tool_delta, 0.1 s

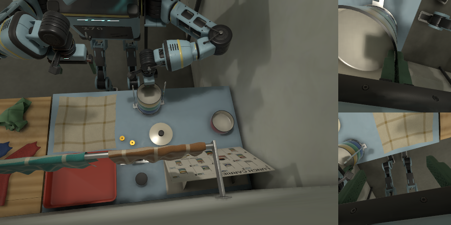R -267 708 429, 0 100 0, -100 0 -6, 110. L -11 975 531, 0 100 0, -18 0 98, 3. Base. Camera 1106, 9 93 36, 99 -10 0

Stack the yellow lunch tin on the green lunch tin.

R500500500 L500500501500500500531
